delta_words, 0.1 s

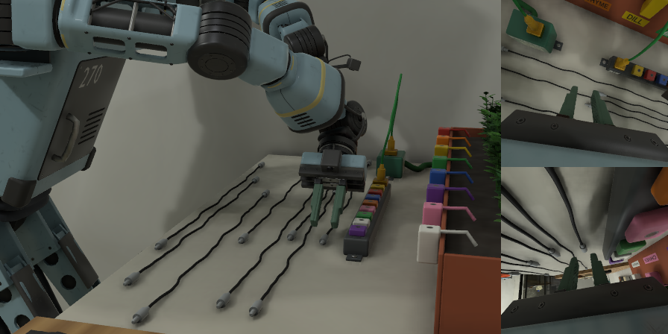R 125 348 1142, -21 67 -71, 96 0 -28, 23. L 190 274 1506, 36 93 -8, -18 -2 -98, 26. Base. Camera 386, 0 22 98, 100 0 0

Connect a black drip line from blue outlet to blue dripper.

R down 15 near 4 tipaway 0 L right 0 B500500500
